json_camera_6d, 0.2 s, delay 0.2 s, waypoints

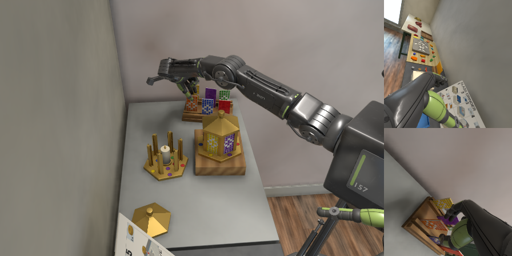R 0 -144 1490, 47 71 52, 13 -64 76, 38, tips 15 20 125, 23 72 126, 6 74 125, -10 40 66, -22 39 60. L 227 190 560, -92 24 30, 1 -76 65, 96, tips 15 12 123, 21 -106 124, 4 -106 125, -13 -107 122, -28 -104 102. Base. Camera 985, 0 -76 -65
{"right": {"position": [0.000, -0.144, 1.490], "rotation": [-0.872, 0.292, 0.392, 0.128, -0.638, 0.759], "gripper": 0.038, "thumb": [0.015, 0.020, 0.125], "index": [0.023, 0.072, 0.126], "middle": [0.006, 0.074, 0.125], "ring": [-0.010, 0.040, 0.066], "little": [-0.022, 0.039, 0.060]}, "left": {"position": [0.227, 0.190, 0.560], "rotation": [-0.384, -0.600, -0.702, 0.012, -0.763, 0.646], "gripper": 0.096, "thumb": [0.015, 0.012, 0.123], "index": [0.021, -0.106, 0.124], "middle": [0.004, -0.106, 0.125], "ring": [-0.013, -0.107, 0.122], "little": [-0.028, -0.104, 0.102]}, "base": [0.000, 0.000, 0.000]}

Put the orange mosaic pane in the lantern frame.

{"right": {"position": [0.001, -0.136, 1.496], "rotation": [-0.870, 0.293, 0.397, 0.126, -0.646, 0.753], "gripper": 0.029, "thumb": [0.015, 0.025, 0.125], "index": [0.023, 0.066, 0.126], "middle": [0.006, 0.069, 0.125], "ring": [-0.010, 0.040, 0.065], "little": [-0.021, 0.039, 0.059]}, "left": {"position": [0.226, 0.190, 0.560], "rotation": [-0.383, -0.601, -0.702, 0.013, -0.763, 0.646], "gripper": 0.096, "thumb": [0.015, 0.012, 0.123], "index": [0.021, -0.106, 0.124], "middle": [0.004, -0.106, 0.125], "ring": [-0.013, -0.107, 0.122], "little": [-0.028, -0.104, 0.102]}, "base": [0.000, 0.000, 0.000]}
